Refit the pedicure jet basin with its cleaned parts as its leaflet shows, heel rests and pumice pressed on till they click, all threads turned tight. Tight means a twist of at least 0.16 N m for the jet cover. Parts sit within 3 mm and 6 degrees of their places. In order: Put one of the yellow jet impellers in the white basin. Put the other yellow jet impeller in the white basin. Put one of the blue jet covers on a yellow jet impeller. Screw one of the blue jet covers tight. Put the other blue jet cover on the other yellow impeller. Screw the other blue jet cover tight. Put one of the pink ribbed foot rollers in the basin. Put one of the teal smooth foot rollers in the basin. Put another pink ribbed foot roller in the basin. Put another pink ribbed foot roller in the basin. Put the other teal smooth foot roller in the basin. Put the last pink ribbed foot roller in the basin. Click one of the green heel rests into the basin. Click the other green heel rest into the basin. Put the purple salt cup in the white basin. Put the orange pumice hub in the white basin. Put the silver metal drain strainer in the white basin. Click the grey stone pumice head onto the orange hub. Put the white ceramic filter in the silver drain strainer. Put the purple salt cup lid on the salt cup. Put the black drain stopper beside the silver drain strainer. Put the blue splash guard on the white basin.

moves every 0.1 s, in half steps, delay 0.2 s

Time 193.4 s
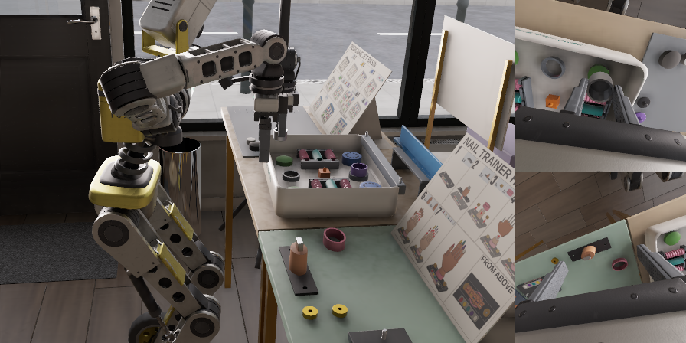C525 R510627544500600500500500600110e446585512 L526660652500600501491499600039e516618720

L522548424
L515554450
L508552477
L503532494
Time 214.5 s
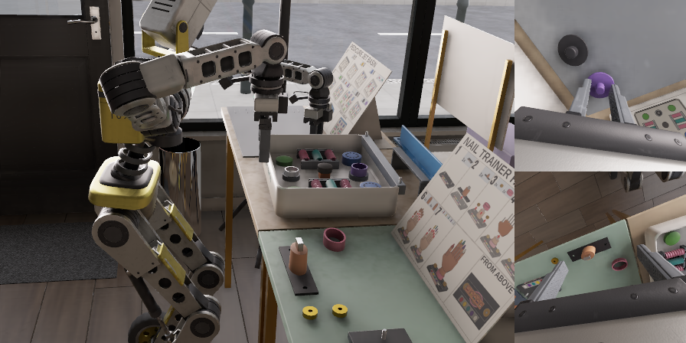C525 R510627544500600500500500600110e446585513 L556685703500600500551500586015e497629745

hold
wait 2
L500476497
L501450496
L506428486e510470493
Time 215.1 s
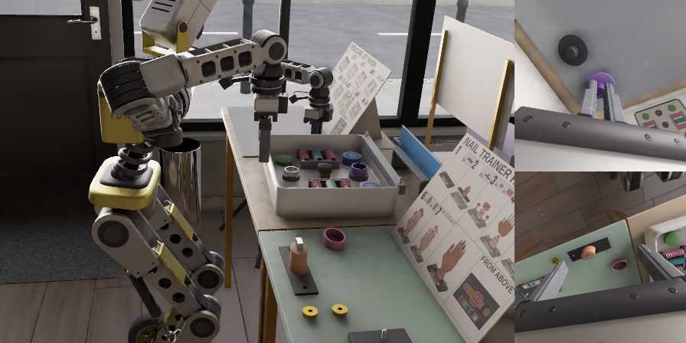C525 R510627544500600500500500600110e446585513 L556684703500600500551500586012e498629745

Re503504497 L510418473e520462483
L517418455
L522430438
L528446424
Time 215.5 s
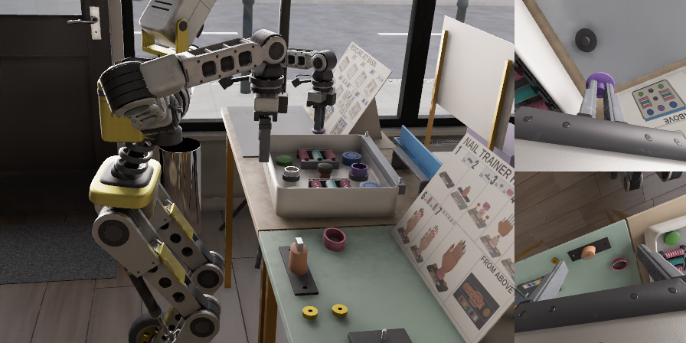C525 R510627544500600500500500600110e446586512 L558667697500600500551500586012e502622741

L532468414
L535486405
L535498405
L535508405
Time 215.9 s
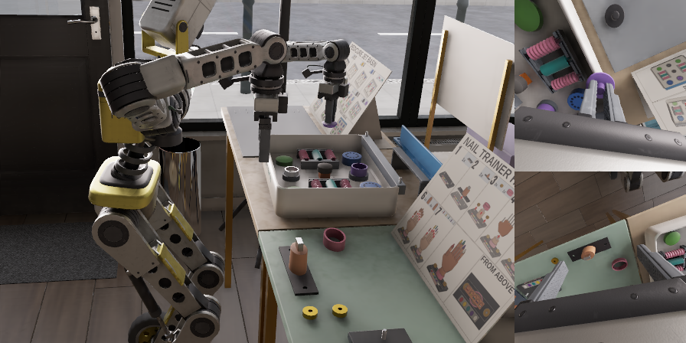C525 R510627544500600500500500600110e446586512 L565659678499600500551500586012e513618726

L535514405e531492412
L535518405
L535518405
L534524409
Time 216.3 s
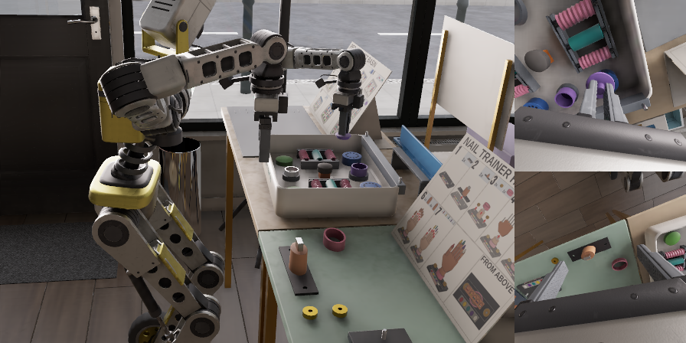C525 R510627544500600500500500600110e447586512 L573661657499600500551500586012e521617705

L532528416
L525534438
L515534459
L507522482
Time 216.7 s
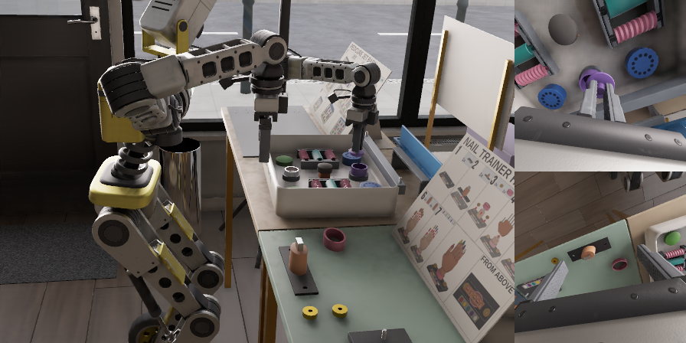C525 R510627544500600500500500600110e446586512 L580667639499600500551500586012e522618682

L504508496
hold
hold
L499504499
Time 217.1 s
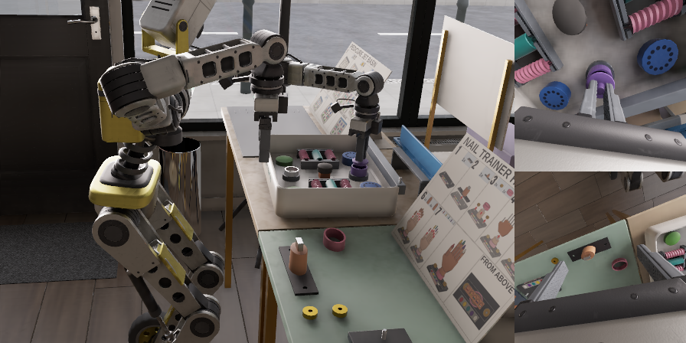C525 R510627544500600500500500600110e446586512 L581670637500600500551500586012e522619678

L500510500
L500516500
L500518500
L500512500
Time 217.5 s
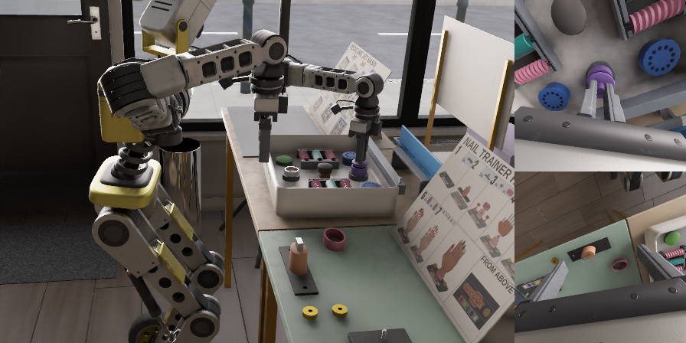C525 R510627544500600500500500600110e447586512 L581672637500600500551500586012e522621679

hold
hold
L500500500500500500512
hold
hold
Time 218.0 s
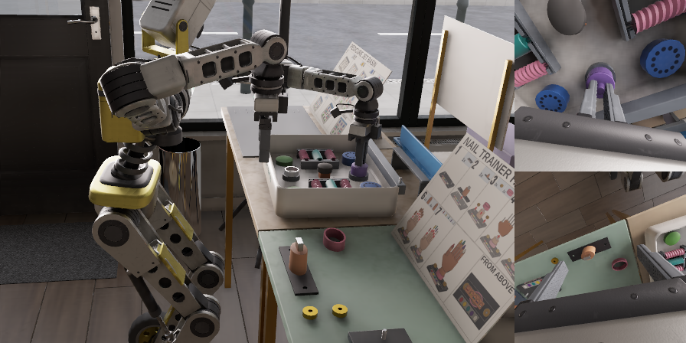C525 R510627544500600500500500600110e447586512 L581673637500600500551500586012e522621679

hold
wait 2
L496476504
L492450514
L479438535
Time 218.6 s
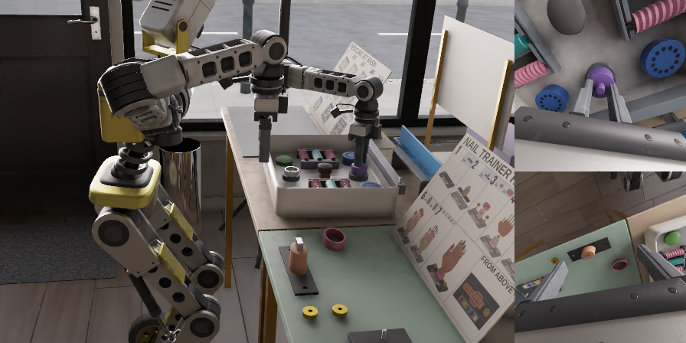C525 R510627544500600500500500600110e447586512 L581673637500600500551500586024e522621680

L462440558e500476602
L449458579e495484619
L444478591501500501506e483498622
L441494593e475508616
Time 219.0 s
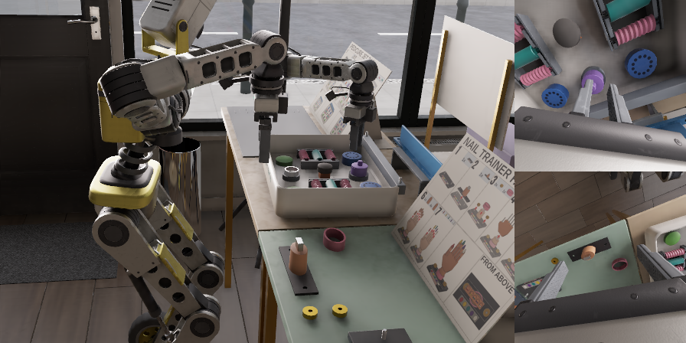C525 R510627544500600500500500600110e446586512 L575660647501600500551500586024e522616699

L438506593e465512612
L438514593
L441516593499500501500
L441520593
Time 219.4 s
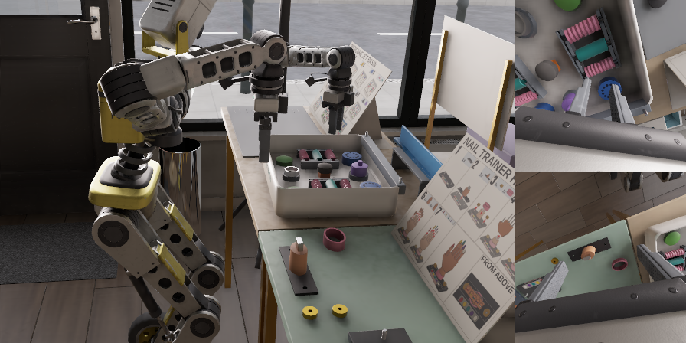C525 R510627544500600500500500600110e446586512 L561659667501600500551499586030e514618724

L442524592
L444532588
L448540581
L462546558
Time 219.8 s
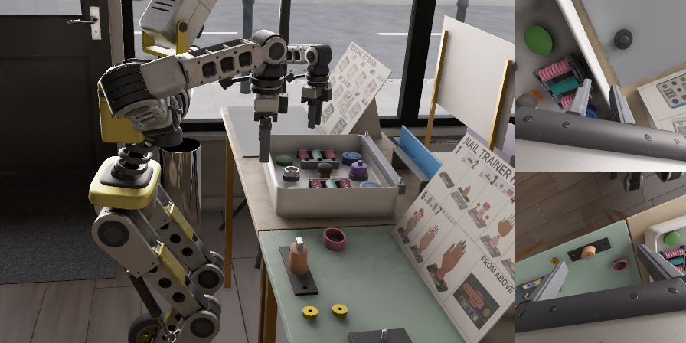C525 R510627544500600500500500600110e446586512 L548664687501600500551500586030e500622743

L477544534
L490528516
L497510506
hold
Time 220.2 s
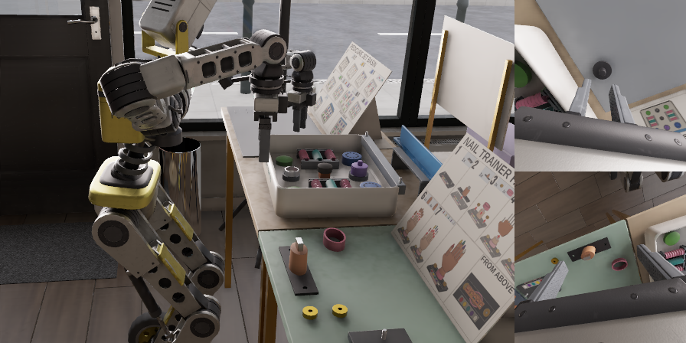C525 R510627544500600500500500600110e446586512 L541673698500600500551500586030e491625750

hold
L500536500e499502501
L500566500e497516500
L500558500e499518499
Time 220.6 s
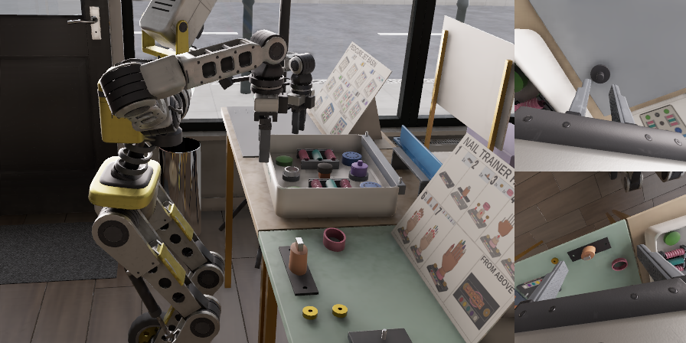C525 R510627544500600500500500600110e446586512 L541677698500600500551500586030e491626750

L500534500
L500514500
L500504500
hold
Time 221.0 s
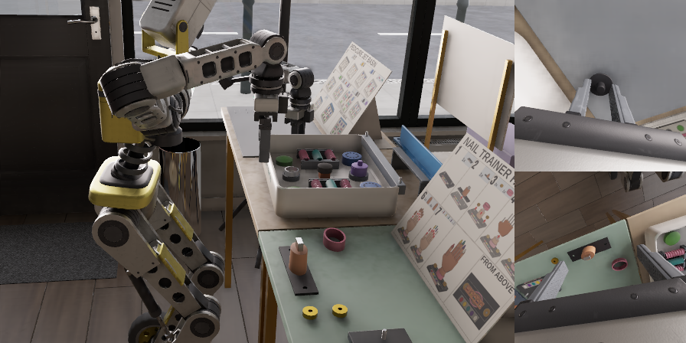C525 R510627544500600500500500600110e446586512 L541685698500600500551500586030e491628750

L499500499500500500470
hold
hold
hold
hold
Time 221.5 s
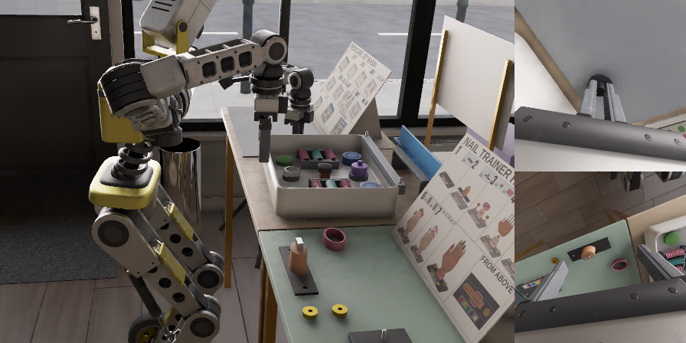C525 R510627544500600500500500600110e446586512 L541685698500600500551500586012e491629750

hold
L500478500
L500452497
L499428487
L497418475
L494418458
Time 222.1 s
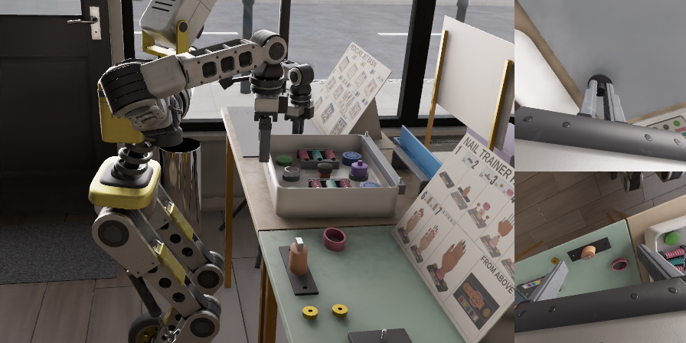C525 R510627544500600500500500600110e446586512 L541678698500600500551500586012e492626750

L493428439
L490446422
L487464411e552478445
L486482404e552486442
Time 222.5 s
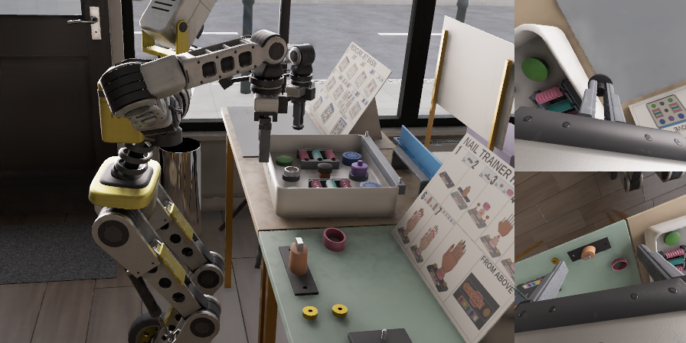C525 R510627544500600500500500600110e446586512 L540661687501600500551500586012e500621743

L487496400e551492435
L488508401
L487514402
L487518402
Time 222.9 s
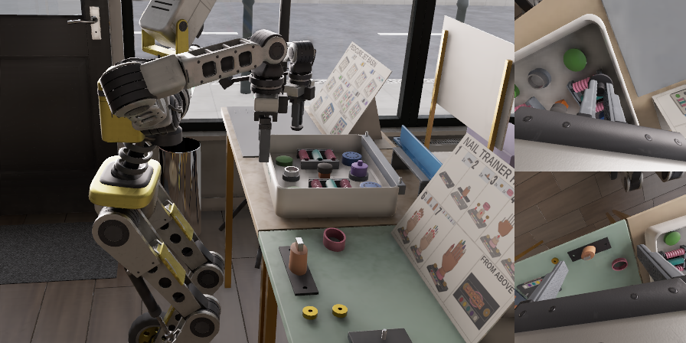C525 R510627544500600500500500600110e446586512 L537658665500600500551500586012e512618729

L487522402
L487530408
L489538418
L493542442
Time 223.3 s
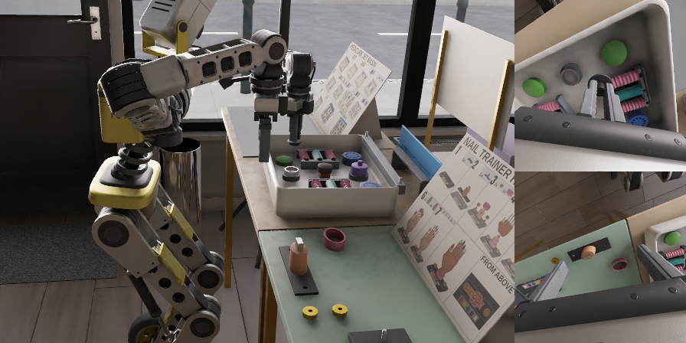C525 R510627544500600500500500600110e446586512 L534663644500600500551500586012e520620711

L496540467e506514472
L499524487
L499508496
hold
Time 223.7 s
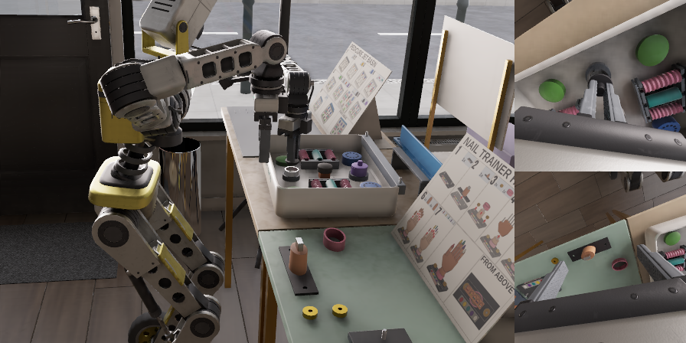C525 R510627544500600500500500600110e446586513 L532671633500600500551500586012e521624703

hold
L499504501
L500510503
L501516501
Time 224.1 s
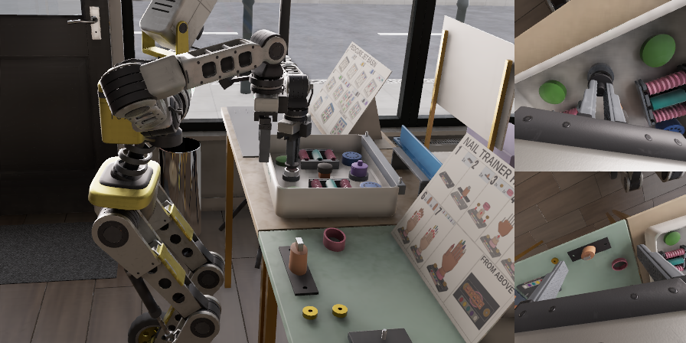C525 R510627544500600500500500600110e446586513 L532672632500600500551500586012e521624704

L500518500
L500512500
L500504500
hold
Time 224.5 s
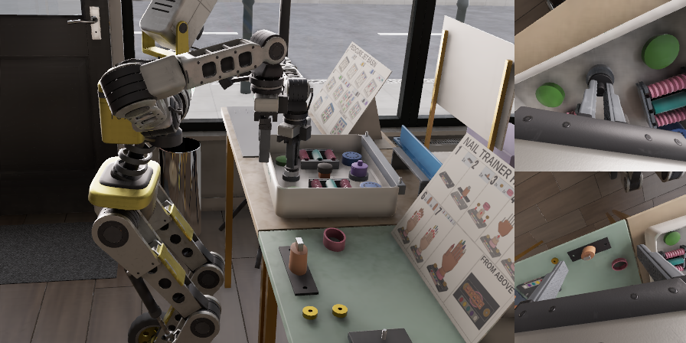C525 R510627544500600500500500600110e446586513 L532675633500600500551500586012e521626704

hold
L500500500500500500512
hold
hold
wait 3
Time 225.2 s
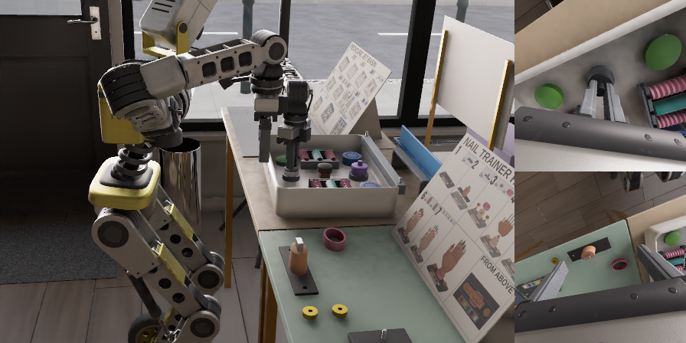C525 R510627544500600500500500600110e446586513 L532675633500600500551500586024e521626704

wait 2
L500478503
L503458508
L513448530
L520450554500502500500
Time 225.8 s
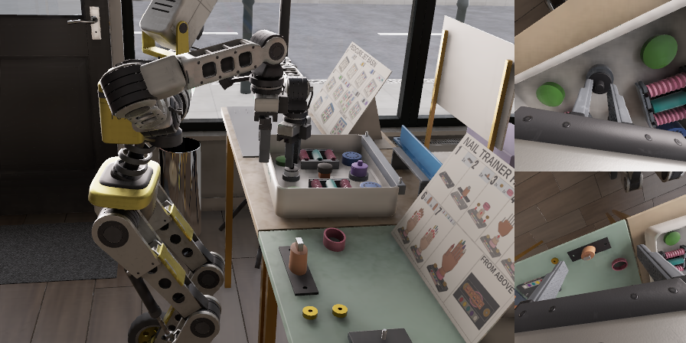C525 R510627544500600500500500600110e446586513 L533671633500600500551500586024e521623704

L527464575
L531480585501502501508
L534490588e473494569
L534494590500502500500e469492568
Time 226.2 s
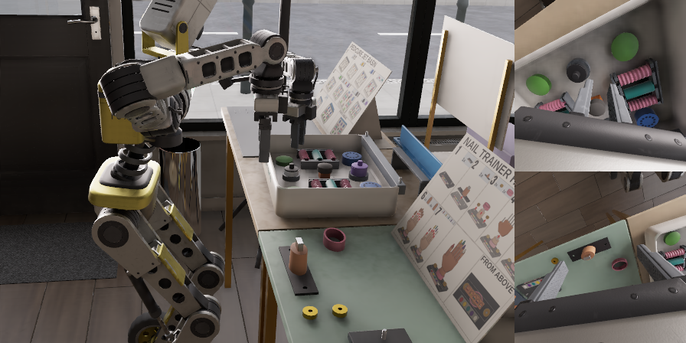C525 R510627544500600500500500600110e446586513 L538663648500600500552500585032e518620717

L534496590
L533498589500502500500
L533498586
L531496582501502501500
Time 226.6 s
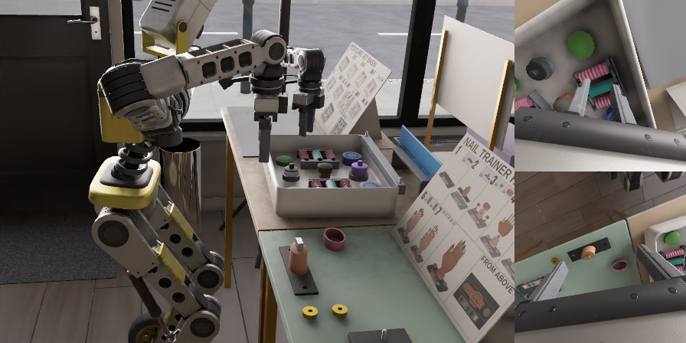C525 R510627544500600500500500600110e446586512 L545661668500600499554501584032e510620731

L526496568503504500500
L518498549
L510500527
L503500508500500500500
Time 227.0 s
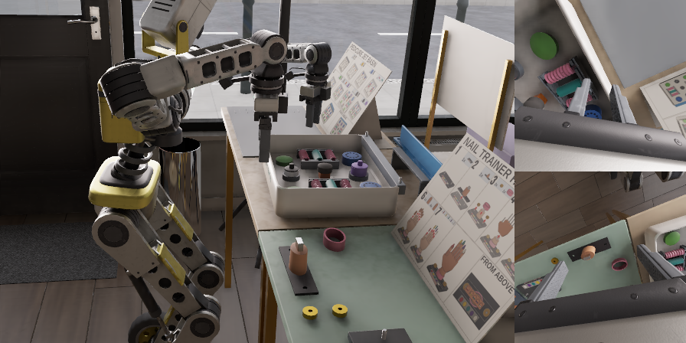C525 R510627544500600500500500600110e446586512 L551661683500600500555500583032e505620738

hold
hold
B500500499
B500500494
B501500484
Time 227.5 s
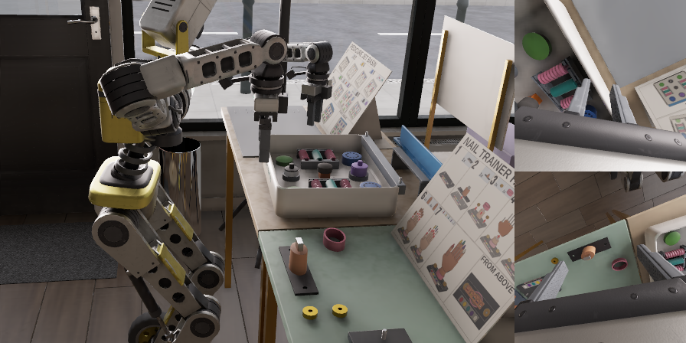C525 R509627544500600500500500600110e446586512 L551661684500600500555500583032e505620738

B501500472
R499500499 L501500499 B502500461
B502500452
L500500497 B503500444
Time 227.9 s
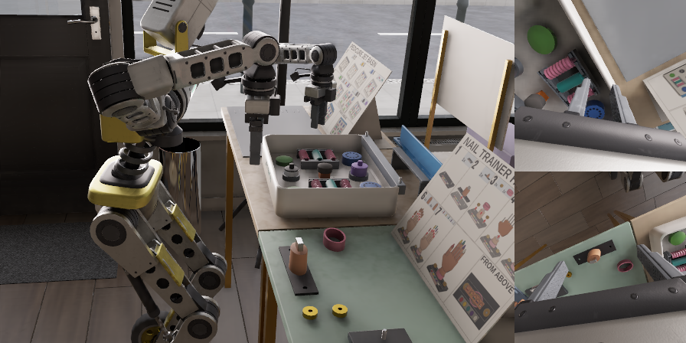C525 R502627539500600500508500600110e437586512 L555661675500600500562500579032e514620732

B503500436
R498500499 L501500498 B503500430
B503499426
B503499424
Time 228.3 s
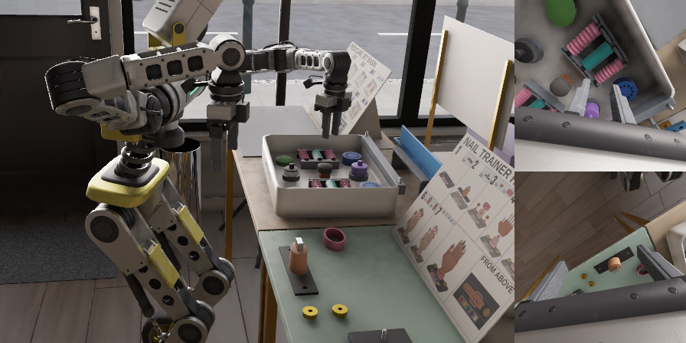C525 R484627527500600500527500596110e415586514 L563661651500600500576500565032e532620715

B503500423
R500500500 B503500425
B504500428
B503500432
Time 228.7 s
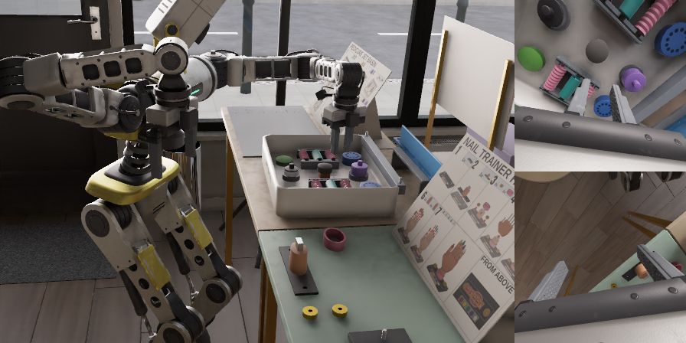C525 R459627519500600500549500587110e388587522 L564661621500600500589500546032e550620690

B503500438
B502500446
R502500500 B502500455
L500500502 B502500465
